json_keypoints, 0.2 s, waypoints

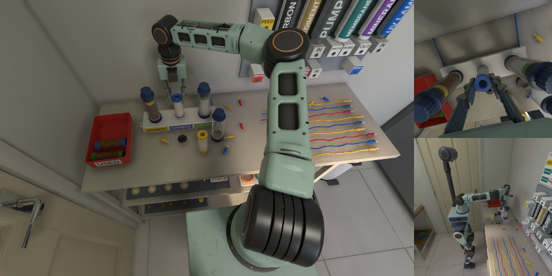R 580 175 158, 0 2 -100, -1 -100 -2, 38. Base. Head -8 57. Camera -10 126 743, 54 -7 -84, -13 -99 0
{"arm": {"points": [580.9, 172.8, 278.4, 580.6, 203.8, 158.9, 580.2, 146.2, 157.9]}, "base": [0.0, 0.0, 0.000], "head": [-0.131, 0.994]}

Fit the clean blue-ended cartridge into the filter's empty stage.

{"arm": {"points": [580.5, 172.6, 280.3, 580.2, 184.7, 160.5, 580.0, 163.8, 160.2]}, "base": [0.1, 0.1, 0.000]}
